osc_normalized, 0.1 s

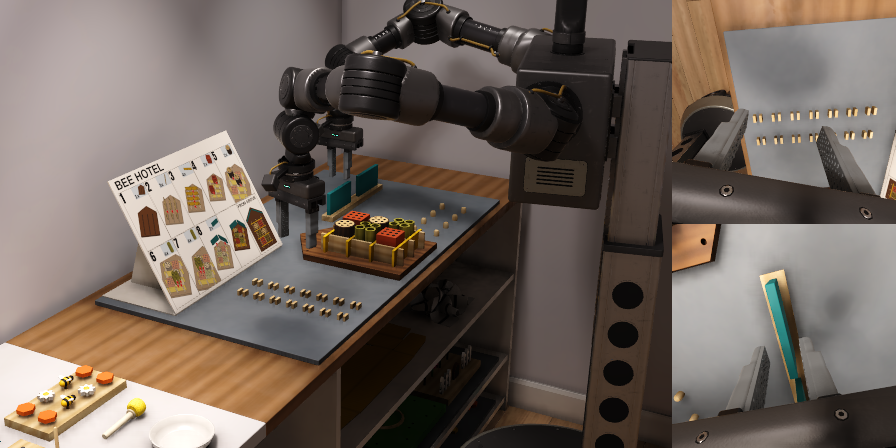R 600 -279 872, 0 0 -100, 97 -22 0, 30. L 510 361 959, 0 0 -100, 87 -50 0, 68. Base. Camera -35 2057 1681, 25 -90 -36, -96 -27 0

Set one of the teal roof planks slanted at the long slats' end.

[0.000, 0.004, -0.053, 0.000, 0.000, 0.000, 0.45, 0.000, 0.000, 0.000, 0.000, 0.000, 0.000, -0.23, 0.000, 0.000, 0.000]
